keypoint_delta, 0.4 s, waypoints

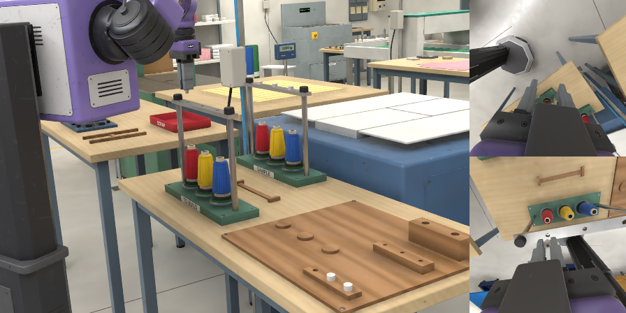R -147 222 1689, 0 100 0, 48 0 -87, 14. L -474 174 1760, 0 100 0, 36 0 93, 41. Base. Camera 534, -1 25 97, 100 6 0

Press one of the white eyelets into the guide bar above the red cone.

R500521501507500487494500511 L500500500 B500500500
